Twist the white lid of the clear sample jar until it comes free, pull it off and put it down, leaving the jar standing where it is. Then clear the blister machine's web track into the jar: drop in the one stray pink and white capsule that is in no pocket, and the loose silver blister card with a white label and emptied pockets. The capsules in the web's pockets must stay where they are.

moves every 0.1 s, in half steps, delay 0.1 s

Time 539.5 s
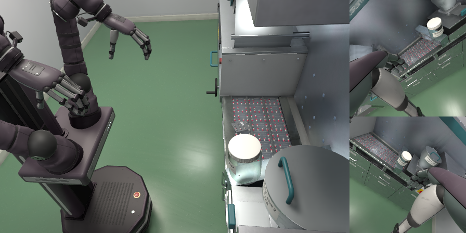C544 R413606376500600500599500490115t515476637i521609641m504609641r487610636l472611618e311603378 L447615449500600500401500510114t515524637i521391641m504391641r487390636l472389618e368592524

hold
R500494502 L500494502
R500480502e500482500 L500480500e500482500
R500460502e500464500 L500462500e500464500
R498446500e500448500 L498446500e500448500
R498444500e500446500 L498444502e500446500
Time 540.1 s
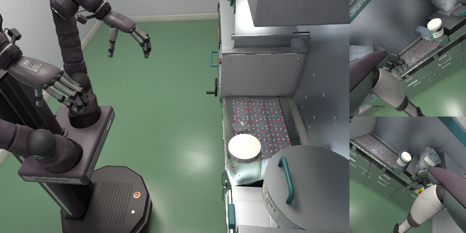C544 R413602376500600500599500490115t515476637i521609641m504609641r487610636l472611618e311598378 L447611449500600500401500510114t515524637i521391641m504391641r487390636l472389618e368587524

R498452500e498448500 L500452502e498448502
R500468502e496464500 L500468502e498462502
hold
hold
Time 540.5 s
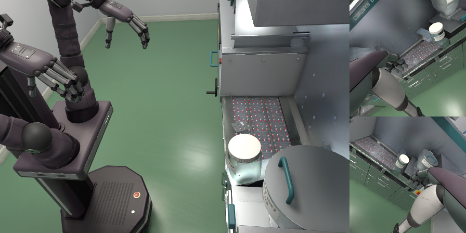C544 R413594376500600500599500490115t515476637i521609641m504609641r487610636l472611618e311590378 L447603450500600500401500510114t515524637i521391641m504391641r487390636l472389618e368580524

hold
hold
Lt500504498i500495497m500498499r500499500
Lt500512494i500487492m500491495r500494497l500497499
Lt500518488i500484489m500483489r500488493l499492495
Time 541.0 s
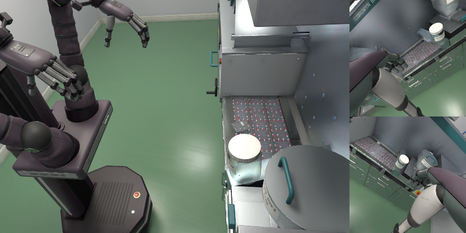C544 R413594376500600500599500490115t515476637i521609641m504609641r487610636l472611618e311591378 L447603450500600500401500510114t515527636i521388639m504390640r487389636l472389618e368580524

Lt500518487i500483488m500482487r500486490l498487491
Lt500512490i500487490m500489491r500485488l498484488
Lt500506494m500491493l498485486
Lr500491493
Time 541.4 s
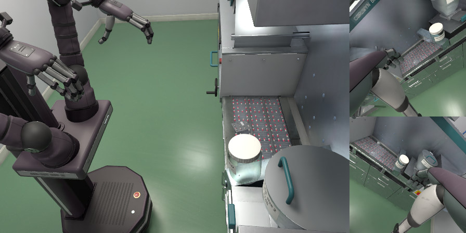C544 R413594376500600500599500490115t515476637i521609641m504609641r487610636l472611618e311591378 L447603450500600500401500510114t515547622i521367624m504370626r487371622l470372606e368580524

Lt500501498l499495495
R504502500 L504502498498500500500t500496504i500508507m500508507r500507506l501506506
R526508500500506500500 L521514492490500501500t500489510i500512510m500513510r500512510
R552518499500512498500 L543528482482502502500t500489510i500513510m500513510r500512509
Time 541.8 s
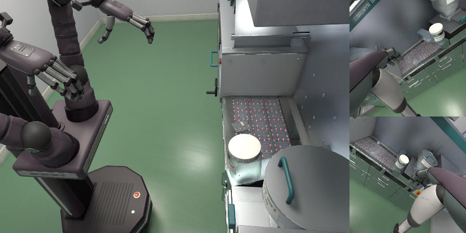C544 R413594376500600500599500490115t515476637i521609641m504609641r487610636l472611618e311591378 L447603449500600499401500510114t515546623i521370627m504371628r487371623l470373607e368580524

R584530501502520498500 L570544472470502501500t500491507i500506504m500506504r500505504l501504503
R606540501502524498500 L587554464462502501500i500504502m500503502r500503502
R621546501502526496500 L597560461458502502500t500497501i500502501
R623546501502528496500 L601564459456504500500t501499500l500499499
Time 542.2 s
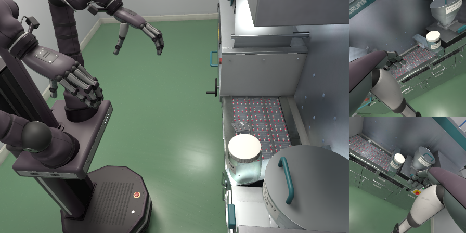C544 R431601376501600501597499476115t515476637i521609641m504609641r487610636l472611618e321585380 L461612442498598479401501512114t515535632i521381635m504381635r487380630l471382613e371580522

R622546499502528496500 L603564459456504500500
R622546499502528496500 L601566457454502500500t500500501
R623546501501528494500 L603566457454502500500t499500500l500496497
R623546501501528494500 L601566457454502500500
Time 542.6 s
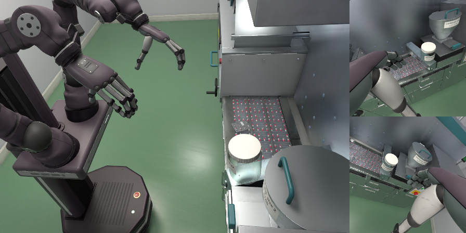C544 R453609375503600502592498460115t515476637i521609641m504609641r487610636l472611618e337581379 L478624433496589455401503514114t515534633i521382635m504381635r487381630l471383614e379579517

R621544501501528494500 L601566457454502500500
R621544501501528494500 L601566457454502500500l500498498
R621544501501528494500 L603568457456502500500
R620546499502528496500 L603568457456502500500
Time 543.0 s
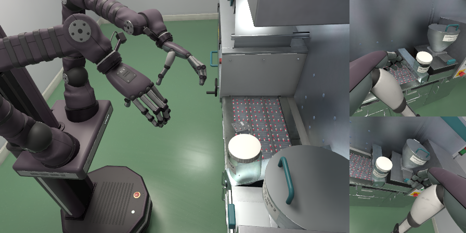C544 R472616375506600502584496446115t515476637i521609641m504609641r487610636l472611618e352580376 L494633424494576435401506515114t515534632i521382635m504381635r487381630l471382614e389581511

R621546501502528496500 L600570455454502502500l499496497
R621544501502528496500 L600568455454502502500
R621544501501528494500 L600568455454502502500
R621544501501526494500 L600566455454502502500
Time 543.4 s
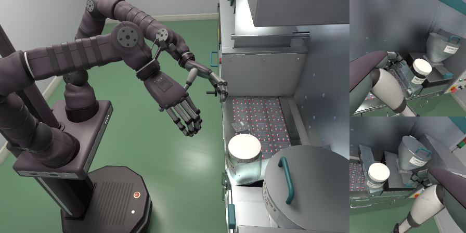C544 R496625375508600502572496431115t515476637i521609641m504609641r487610636l472611618e380586372 L514646414492555417402508515114t515534632i521382635m504381635r487381630l471382614e418596512

R619546502501526494500 L600566455454502502500l500497498
R619546502502528496500 L598568455454502500500
R616550500502526496500 L594572450458500500500
R614556498500524496500 L586576446464500501500l500501500
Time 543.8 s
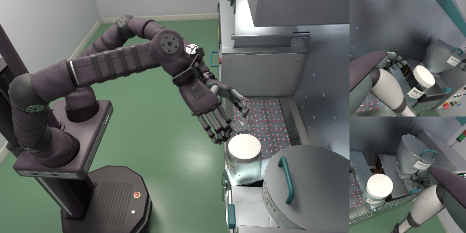C544 R518633375511599502560495420115t515476637i521609641m504609641r487610636l472611618e403596376 L531658405489532406402511515114t515534632i521382635m504381635r487381630l471379612e440624514

R606564497500516496500 L573580439476498502500l500501501
R592568496500512496500 L557580437484500501500
R570560494 L537568445
R546546496 L522550458
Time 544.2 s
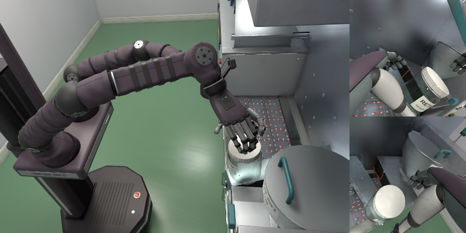C544 R534644374512599501553495416115t515476637i521609641m504609641r487610636l472611618e418607383 L542669396489521403402512514114t515534632i521382635m504381635r487381630l471380613e448641506

R524526498 L510526477
L501508490500498498500
hold
hold
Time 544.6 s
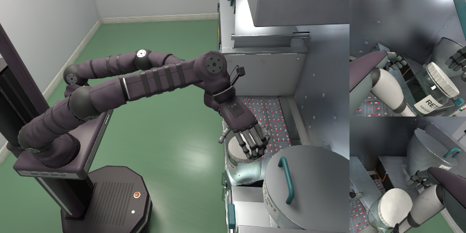C544 R539648374513599501553494415115t515476637i521609641m504609641r487610636l472611618e424614386 L544674391489520403402512513114t515534632i521382635m504381635r487381630l471380613e450649498

hold
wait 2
R494498501 L496496500
R492496501
hold
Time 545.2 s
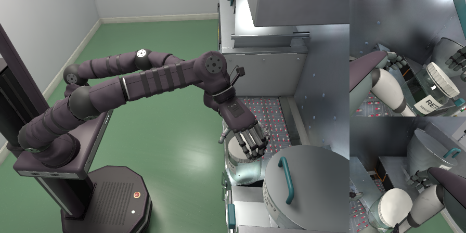C544 R539648374513599501553494415115t515476637i521609641m504609641r487610636l472611618e424614386 L544674391490520403402513513114t515534632i521382635m504381635r487381630l471380613e450649498

L496496502
hold
hold
R498500502t500501500i500499500m500499500r500499500l500499500 L496498498m500501501r500501501l501504502
R500512500 L495500484t500496502i500504503m500505503r500505503l501506503
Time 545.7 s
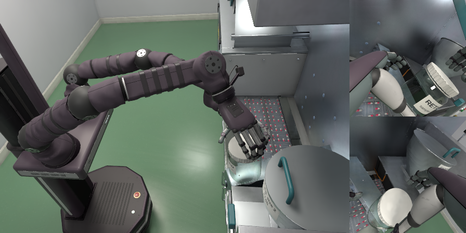C544 R539648374513599501553494415115t515476637i521609641m504609641r487610636l472611618e423613385 L544674391490520403402513513114t515534632i521382635m504381635r487381630l471380613e450649499

R502524500 L493504468
R502536498l500499501 L494508454i500505503m500505503r500505503
R502538500l500498502 L493510446t500498501
R502536500l500499501e507514489 L493508444i500502501
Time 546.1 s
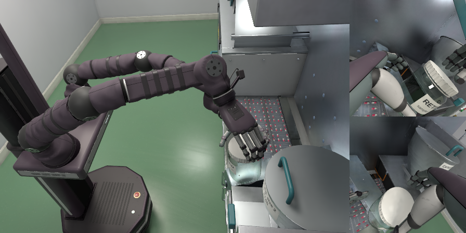C544 R539653373513599501553494415115t515477637i521608641m504609641r487609636l472610619e424614384 L544675386489520403402512513114t515530634i521386638m504387639r487386634l472386616e450650493

R502530502l500501499e507516491 L491508447t500502499m500501500
R500520500l500502499 L494506452t500497501i500504501m500502500
L495506462t500498501i500501500m500500499
L494502476t500496502i500502500m500501500
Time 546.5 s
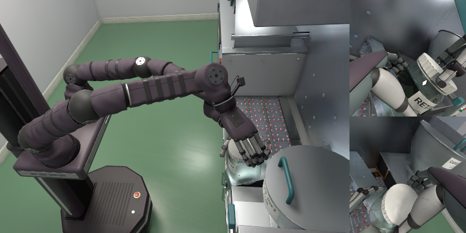C544 R540658373513599501553494415115t515477637i521608641m504609641r487609636l472608620e424615383 L543677376489520403402512513114t515529635i521389639m504388639r487387635l472386616e450653484

L495500490t500493503i500503501m500502501
Lt500489504i500506502m500504501
Rt500508502i500495500m500495500r500495500l500496502 Lt500501500i500501501m500503501r500505501l501510504
Rt500512502 Lt500502500i500506500m500503501l501515505
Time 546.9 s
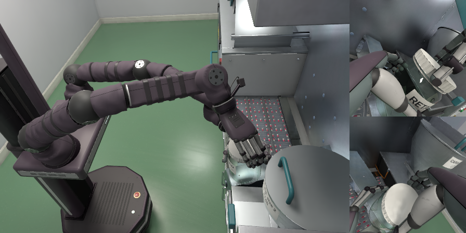C544 R540658373513599501553494415115t515477637i521608641m504609641r487609636l472610619e424615383 L543677374490520403402513513112t515519638i521393641m504391640r487387635l472387616e450653483

Ri500495500m500495500r500495500 Lt500495501i500505500m500507501
Rt500507500i500495500m500495500r500495500l500494501 Lt500499501r500506501l500508501
Ri500495500m500495500r500495500 Li500506500m500505500r500506500l500506500
Rt500500501i500495500m500495500r500495500l500496500 Lt500494501i500501500m500505500r500506500l500505500
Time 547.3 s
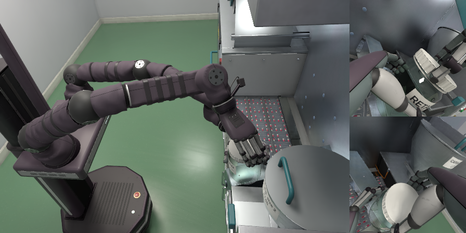C544 R540658373513599501553494415098t515489639i521601641m504601640r488602636l472603621e424615383 L543677374490520403402513513108t515520639i521398640m504397641r488394636l473403621e450653483

Rt500499500i500499500m500495500r500495500l500497499 Lt500493502m500501500r500507500l500497500
Ri500501500m500495500r500495500l500496499 Lt500482505i500507501m500503500
Rt500507501i500497500m500499500r500495500l500496500 Lt501472505i500516501m500508500
Rt500521503i500489501m500496500 Lt501463505i499521501m500512500r500505500
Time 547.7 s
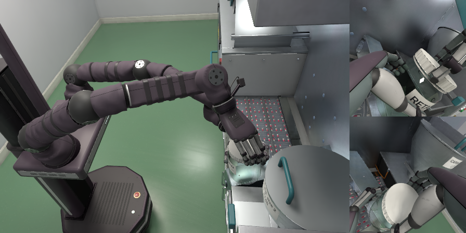C544 R540658373513599501553494415097t515488639i521600641m504598640r488596636l472598621e424615383 L543677374490520403402513513103t515517640i521399641m504398640r488400636l473401620e450653483

Rt501533501i499481500m500491499
Rt501537500i499479500m500488499 Lt501466503i499522500m500513499r500506501
Rt501535500
Rm500487499
Lt500466503
hold
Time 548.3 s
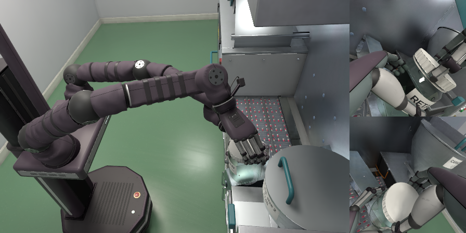C544 R540658373513599501553494415092t515492640i521599641m504599640r488593636l472596621e424615383 L543677374490520403402513513100t515514640i521400641m504399640r487400636l473401620e449653483

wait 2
R498498502498492500500
R498498502498484498500
R498498500496474498500
R496498500496466498500
R498498500494456499500t496534500m502488500
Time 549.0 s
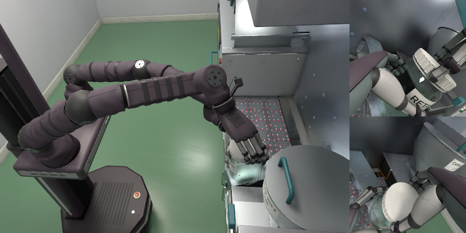C544 R540658373513599501561493421092t520492640i520599640m503598640r488593636l472596621e421613380 L543677374490520403402513512100t516514640i520399640m504399640r487400636l473401620e450653483

R498498502492444499500t491534500m502489500 Lt498467503m501513500r501506500
R498500502490422499500t486534500i503478500
R497500506488404499500t484534499
R496502504488392499500t482533499m503489500e476514428
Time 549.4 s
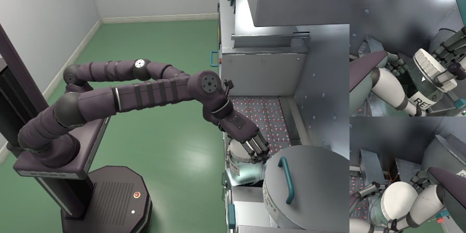C544 R540658373513599500580490440091t525493641i518599640m502598640r488593636l472596621e417610374 L544677375492520402401513510099t516513641i520400640m504399640r487401636l473401620e450653484

R497502506488388499500
R498500502488392499500t495533499m502486499r500495500
R498500500488396499500t504532500
R498498500490406499500t507533501i499479500
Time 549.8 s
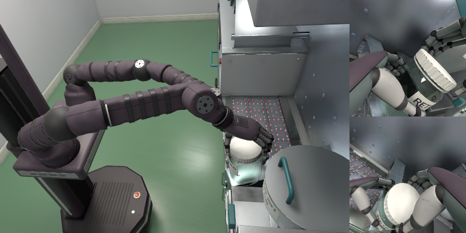C544 R540658373513599500599487508092t506492639i522598641m505600641r488594636l472596621e415616362 L543677374491520403402513512099t515513641i521400640m504399640r488401636l473401620e450653483

R498498502492418499500t508533501
R498498504494428501500e563576535
R497500506496442500500t502521502i499488501m500493500r500498500
Rt498504500i500498500m500499500r500501500 Lt498469503i500522501m500512500r500506500
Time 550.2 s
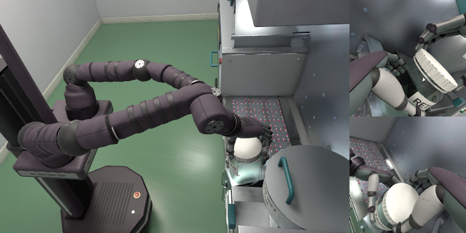C544 R541657373513599500583489554092t512491640i522597641m505598641r488592636l472596621e424628364 L543677374490520403402513512099t514513641i521400640m504399640r488401636l473401620e450653483

R494500505500488500500t497499500i500503500m500503500r500503500l500502500
R494500505502502500500t497498501i501505500m500505500r500506500l500503500
R497498506502518500500t499495501i501508500m500508500r500512500l500508500
R496498504506544501500t503495500i500506500m500505500r500511500l500510499e461462471
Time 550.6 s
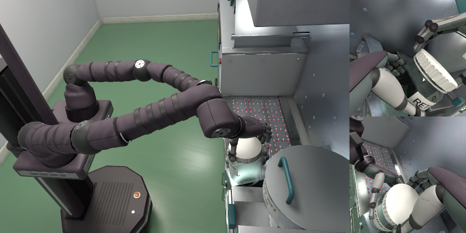C544 R540658373513599501579489561102t509485640i522601641m505602641r487596636l472599621e425628365 L543677374490520403402513513099t514514640i521400641m504399640r488401636l473401620e450653483

R496498504508568501500t506495499l500506499
R494502503512584501500t508497500 Lt500469503i499521500
R494502501512592499500t506497500i499500500r500501500l500501500
R496500502514598499500t502499500m499500500l501500500
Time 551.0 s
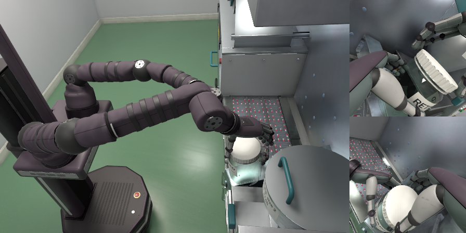C544 R540658373512599500594488532112t514479639i522605641m505606641r487605636l472607620e418620361 L543677374489520403402513513099t514514640i521401641m504400641r488401636l473401620e450653483

R496498502514604499500t499501500e491448555
R498496502514608499500l500501500 Lt501468504
R498496500512614501500
R498494500512622501500l500501500
